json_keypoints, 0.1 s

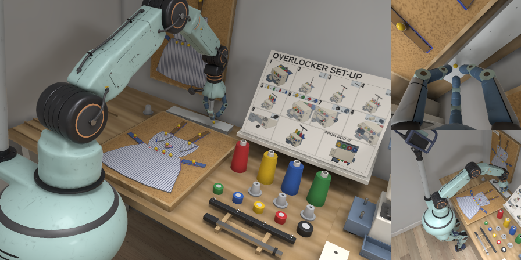R 616 -63 46, 10 -6 -99, 96 25 8, 18, tips 0 -17 146, 14 9 147, -14 9 146. Base. Camera -525 -574 668, 78 40 -49, 50 -86 9
{"arm": {"points": [604.5, -56.2, 165.6, 597.9, -68.2, 44.9, 634.2, -58.7, 47.8], "thumb": [0.0, -16.8, 146.5], "index": [14.3, 8.7, 146.5], "middle": [-14.4, 8.8, 146.5]}, "base": [0.0, 0.0, 0.000]}

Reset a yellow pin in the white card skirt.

{"arm": {"points": [612.0, -61.1, 164.1, 598.0, -66.9, 43.6, 635.7, -62.7, 45.0], "thumb": [0.0, -16.6, 146.5], "index": [14.5, 9.2, 146.5], "middle": [-14.2, 8.8, 146.5]}, "base": [0.1, 0.0, 0.000]}
